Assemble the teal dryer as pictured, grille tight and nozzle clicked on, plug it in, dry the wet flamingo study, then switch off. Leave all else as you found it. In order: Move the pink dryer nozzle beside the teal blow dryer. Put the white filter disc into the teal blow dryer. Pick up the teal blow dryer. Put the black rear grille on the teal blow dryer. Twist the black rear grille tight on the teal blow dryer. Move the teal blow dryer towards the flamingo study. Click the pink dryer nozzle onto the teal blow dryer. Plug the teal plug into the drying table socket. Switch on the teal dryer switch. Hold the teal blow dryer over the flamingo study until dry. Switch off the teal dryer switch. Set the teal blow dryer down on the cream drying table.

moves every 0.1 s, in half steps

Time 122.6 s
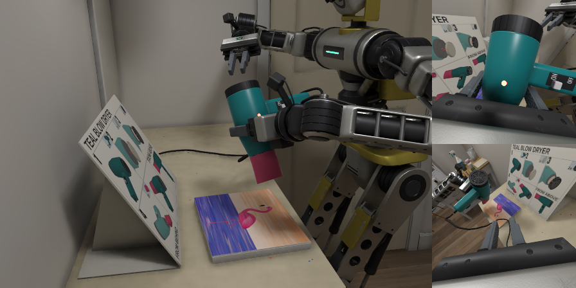C518 R512535512482557420406515532024e531517626 L516557446450530581585500552077e615549397

L500498500500500500500
L500498500
hold
hold
hold
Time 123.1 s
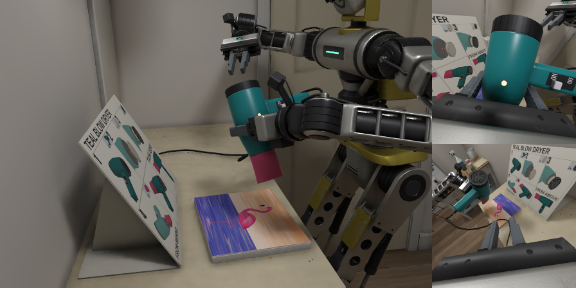C518 R512535512482557420406515532024e531517626 L516557446450530581585501552077e615549397

hold
hold
hold
L475488480510506504500
L450478460519514509500
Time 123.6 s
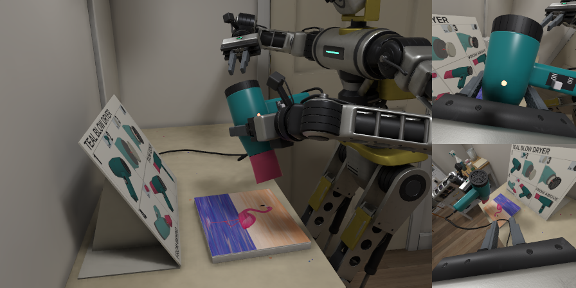C518 R513534512482557420406515532024e531517626 L514556445451527583586501551077e612551397

L436472449522518512500
L436474449520518510500
L443476456519514509500
L453482465516510506500
L469488477511506502500
